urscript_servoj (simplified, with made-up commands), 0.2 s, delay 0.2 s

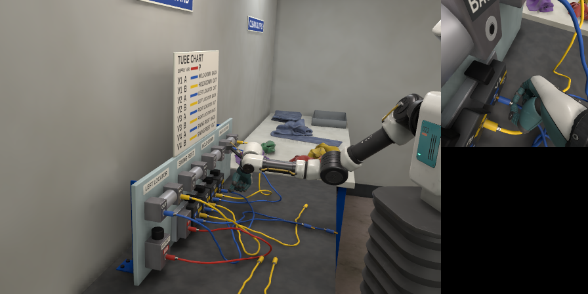R joints 29 32 59 6 -74 109, 520 -582 895, 50 15 -86, -32 -88 -34, 0, tips 17 37 108, 19 53 109, 7 45 62, -10 43 56, -22 41 51. Torso joints 425. Base. Camera 678 932 1510, -7 -96 -26, -100 6 3
servoj([0.5117, 0.5590, 1.0298, 0.1123, -1.2887, 1.8977])
rq_move(255)
set_thumb([0.017, 0.037, 0.108])
set_index([0.019, 0.053, 0.109])
set_middle([0.007, 0.045, 0.062])
set_ring([-0.010, 0.043, 0.056])
set_little([-0.022, 0.041, 0.051])
set_torso([0.425])
set_base([0.000, 0.000, 0.0000])

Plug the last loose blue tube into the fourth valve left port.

servoj([0.6236, 0.5317, 0.8719, 0.0688, -1.2286, 1.8589])
set_thumb([0.022, 0.064, 0.087])
set_index([0.025, 0.029, 0.087])
set_base([0.000, 0.000, -0.0006])
